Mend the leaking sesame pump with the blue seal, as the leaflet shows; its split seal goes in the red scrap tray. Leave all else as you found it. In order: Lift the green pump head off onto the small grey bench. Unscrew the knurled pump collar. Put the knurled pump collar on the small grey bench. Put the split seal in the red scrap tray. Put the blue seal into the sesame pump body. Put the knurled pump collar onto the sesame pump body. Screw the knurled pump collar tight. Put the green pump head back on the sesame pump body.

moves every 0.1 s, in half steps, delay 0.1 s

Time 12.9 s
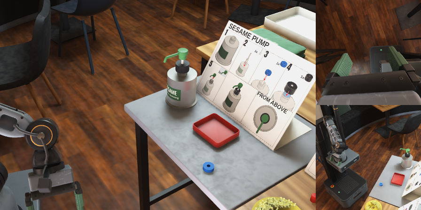C537 R441683388514583446407492464094e354613421

hold
B503500502
B512500507
B525500514
B537501521
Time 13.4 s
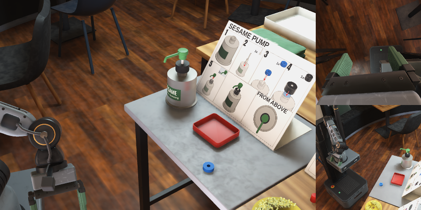C537 R444682390514583447408492463094e356613421

B548501527
B556502531
B562502533
B566502535
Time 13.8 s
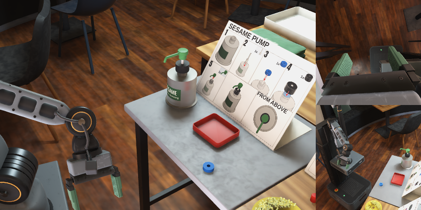C537 R465683402518583448411492455094e373613426

B568502535
B566502536
B562502534
B555502530
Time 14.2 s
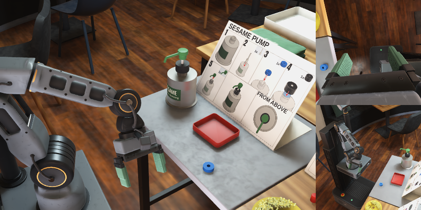C537 R492683421524583450416492446094e398613435

B547501525
B536501519
B525501512
B512500506
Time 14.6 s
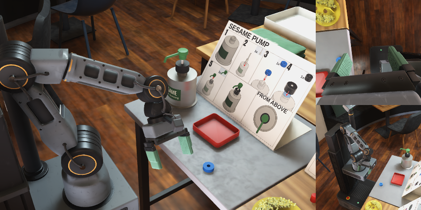C537 R509683435527583452420492441094e415613443

hold
hold
hold
hold
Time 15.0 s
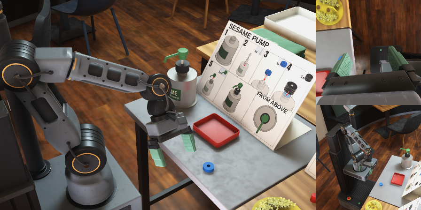C537 R510682436527583452420492440094e418613445

hold
R503494508504508496500
R504488518510516489500
R509478531516530481500
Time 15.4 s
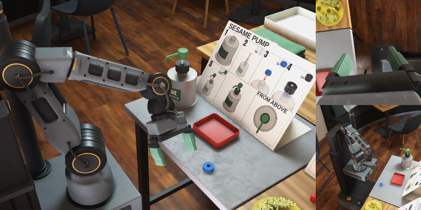C537 R511682437527584453418495443094e418613444

R511470544524542474500
R516464557532552469500
R517462565535558466500
R517460567539562468500
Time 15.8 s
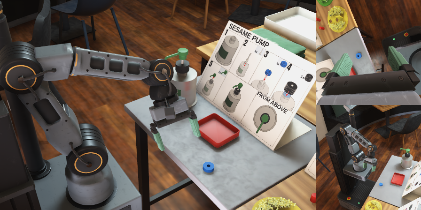C537 R513675447530586459406520473094e420613442

R517460569540564469500
R517462569541566472500
R516464571540566473500
R515466573541566476500
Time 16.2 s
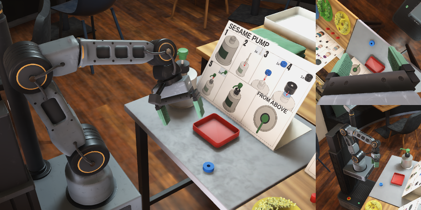C537 R517667462532589468413541526094e425611440

R515466573543566477500
R513468572544566480500
R512470573545566482500
R511472575545568487500
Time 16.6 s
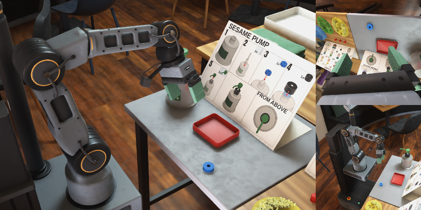C537 R520660477534592479444538574094e431609440

R511472575544568489500
R510472577544568493500
R509474579545568496500
R509478579544568498500
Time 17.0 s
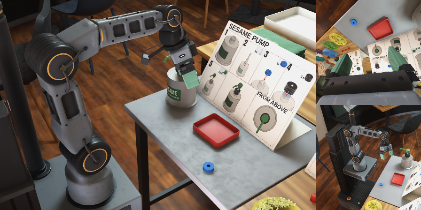C537 R522654493534594491490513599094e438608444

R507478580545568500500
R505480579544570502500
R505482579544570507500
R504482581542570510500
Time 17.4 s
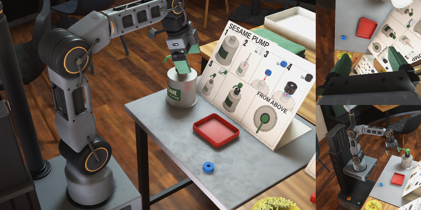C537 R523650509532595503540484590094e445607449

R502484580541568512500
R501486581542568515500
R499488580540568518500
R499488580538568522500
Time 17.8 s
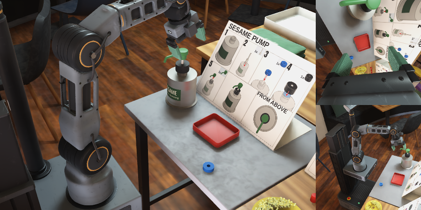C537 R524646526528595516579468552094e452608456

R498490580537568524500
R495492580536568527500
R495494580534566531500
R495496572529560531500
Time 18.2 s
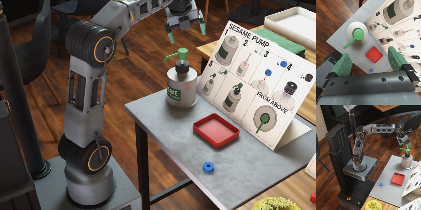C537 R523644543522594527597478500094e458609464

R496496561527552527500
R494498546519538521500
R496500529511526514500
R499500515505512507500
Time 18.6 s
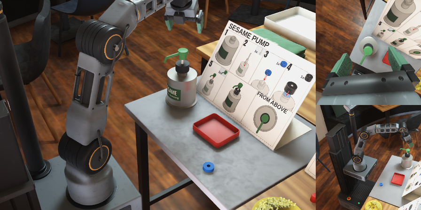C537 R522644555516592535594497465094e463612471

hold
R500500500
R501500498500500500500
R501502498500500500464
R500512500
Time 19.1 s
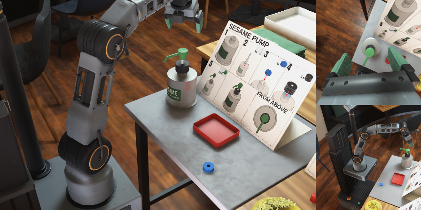C537 R522644556515592536592500461094e463612472

R498526499
R497544496
R496562495
R496570495
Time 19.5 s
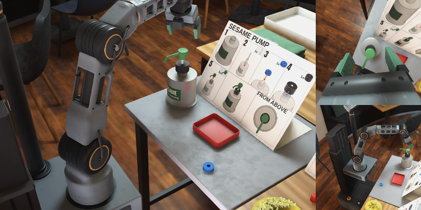C537 R522651556515592536592500462076e463612471

R496570495
R497558496
R498544499
R500532500
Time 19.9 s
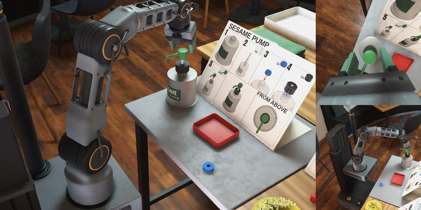C537 R521664555515592536592500461058e462611470

R500524500
R501514498
hold
R500500500
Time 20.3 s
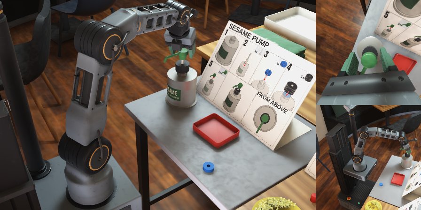C537 R521668555515592536592500461058e462611470

hold
R500500500500500500460
R500500500500500500460
R500500500500500500460
R500500500500500500460
R500500500500500500460
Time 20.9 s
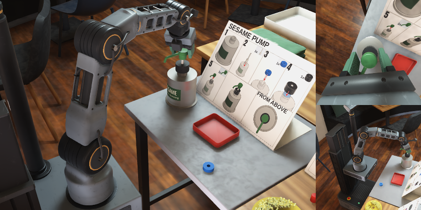C537 R521668555515592536592500461047e462611470

R500500500500500500462
hold
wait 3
R500492500
R500482500
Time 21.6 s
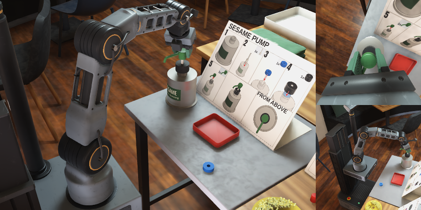C537 R521668555515592536592500461036e462611470

R500472500
R500468500
R500468500
R501472498
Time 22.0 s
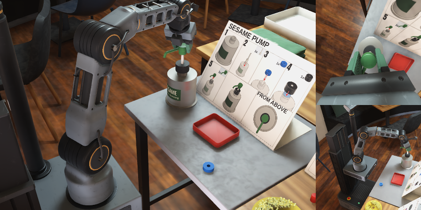C537 R521663555515592536592500461036e462611470

R501476498
R500472500
R498468499
R498478499
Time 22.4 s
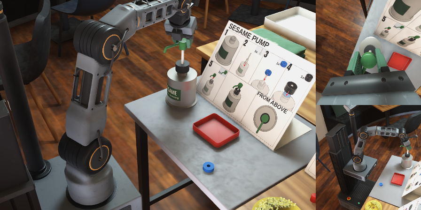C537 R521657555516592537592500461036e462611469

R500492500
hold
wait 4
R503502499
hold
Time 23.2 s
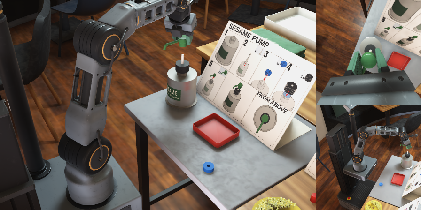C537 R521656555515592536592500461036e461611469

hold
hold
R488500496500498500500
R474500494500494500500
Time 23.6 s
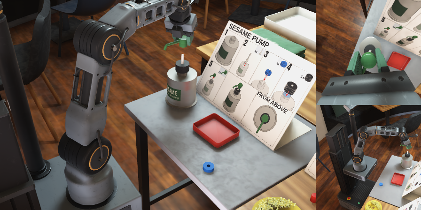C537 R521656555515592536592500462036e462611469

R448498487500486500500
R428502483500478500500
R410512479500470500500
R404526478499466502500
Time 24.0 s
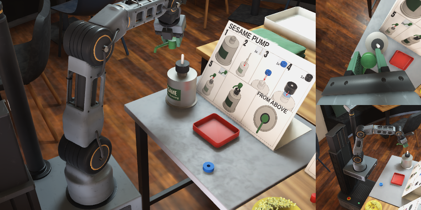C537 R509657552511592538596499473036e457609464

R412544480499462502500
R426560482499462502500
R444578487500464500500
R457590492500468500500
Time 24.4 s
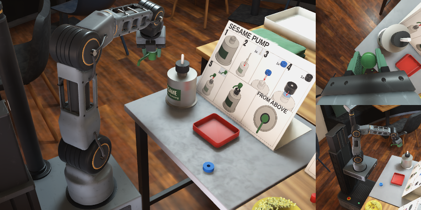C537 R492667548501592540600500499036e450607456

R476602494500472500500
R490610497499476502500
R498614499499480502500
R499610502500484500500
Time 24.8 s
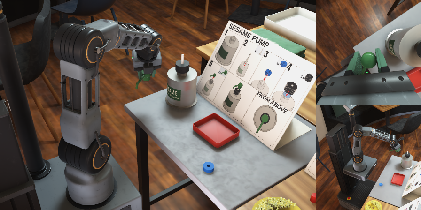C537 R487688547492592539598500518036e452608459

R498602499501486498500
R498588499501490498500
R500566500500494500500
R500546500500496500500
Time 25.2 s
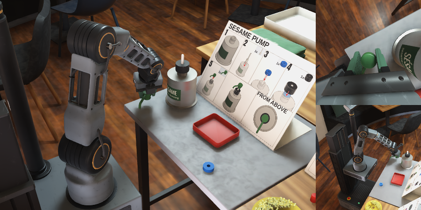C537 R487709547490592538596500527036e458610469

R500530500
R500522500
R500512500
hold
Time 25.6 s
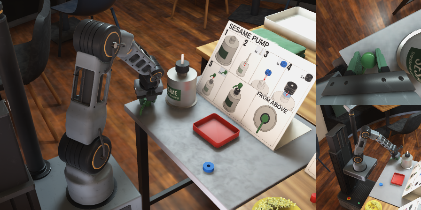C537 R487715547489592538596500528036e460612474

hold
R501504498500500500522
hold
hold
hold
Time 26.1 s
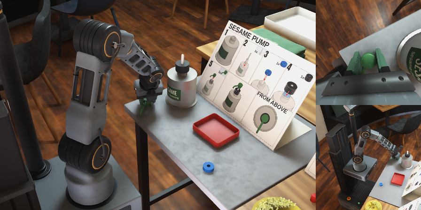C537 R487715547489592539596500528041e461612474

hold
hold
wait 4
R499498502
hold
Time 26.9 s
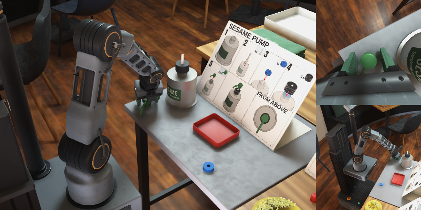C537 R487715547489592538596500528058e461612474

hold
hold
R500490500
R500476500500500500510
R501452498497502501500
